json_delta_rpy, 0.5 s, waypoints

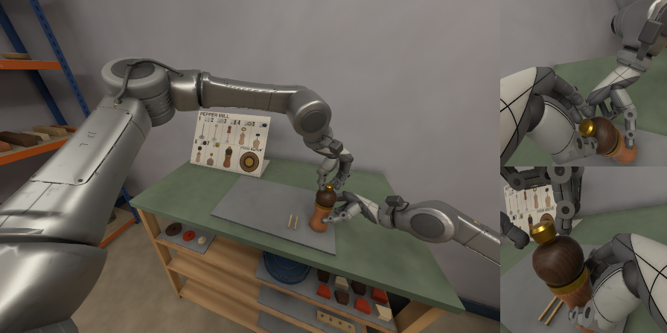R 576 -87 71, -13 80 -58, 99 16 0, 36, tips 14 24 134, 26 77 135, 8 77 135, -11 46 60. L 574 -82 179, 0 0 -100, -63 78 0, 28, tips 15 -28 134, 26 -73 136, 6 -73 135, -10 -44 70. Base. Head 17 30. Camera 141 24 462, 83 25 -50, 28 -96 0

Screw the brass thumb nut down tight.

{"right": {"position": {"x": 0.1, "y": 0.7, "z": -4.6}, "rotation": {"roll": -0.8, "pitch": 0.1, "yaw": 0.3}, "grip": 0.21, "thumb": {"thumb_x": 2.0, "thumb_y": 33.0, "thumb_z": -11.0}, "index": {"index_x": -1.5, "index_y": -17.7, "index_z": -5.0}, "middle": {"middle_x": -1.5, "middle_y": -16.8, "middle_z": -5.8}, "ring": {"ring_x": 0.0, "ring_y": 0.0, "ring_z": -0.1}}, "left": {"position": {"x": 0.0, "y": -1.2, "z": -0.9}, "rotation": {"roll": -0.1, "pitch": 0.1, "yaw": 46.9}, "thumb": {"thumb_x": -0.3, "thumb_y": -0.2, "thumb_z": 0.0}, "index": {"index_x": 0.0, "index_y": -0.1, "index_z": 0.0}, "middle": {"middle_x": 0.0, "middle_y": 0.6, "middle_z": -0.1}, "ring": {"ring_x": 0.0, "ring_y": 0.0, "ring_z": 1.0}}}
